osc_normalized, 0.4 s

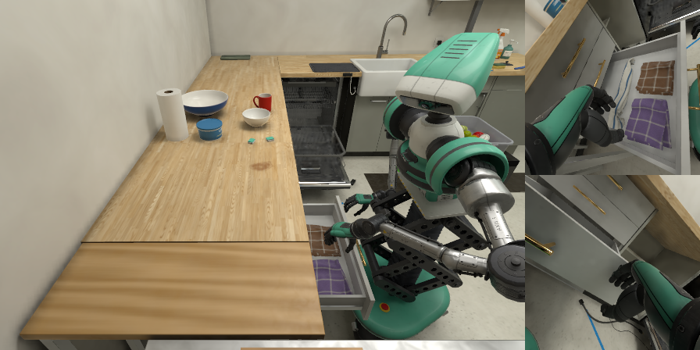R 192 -251 520, 50 1 -87, 87 1 50, 46, tips 15 16 124, 21 78 126, 4 77 126, -12 78 122, -27 80 110. L 370 179 748, 0 0 -100, -66 75 0, 46, tips 15 -16 124, 21 -77 125, 4 -77 125, -13 -78 121, -27 -80 109. Base. Camera 634 891 1557, 3 -82 -57, -100 -3 -1

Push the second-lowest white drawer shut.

[0.043, 0.000, -0.014, 0.000, 0.000, 0.000, 0.03, 0.000, 0.000, 0.000, 0.000, 0.000, 0.000, 0.000, 0.000, 0.000, 0.000, 0.000, 0.000, 0.000, 0.000, 0.000, -0.001, 0.000, 0.005, 0.000, 0.000, 0.000, 0.04, 0.000, 0.000, 0.000, 0.000, 0.000, 0.000, 0.000, 0.000, 0.000, 0.000, 0.000, 0.000, 0.000, 0.000, 0.000, 0.000, 0.000, 0.000]
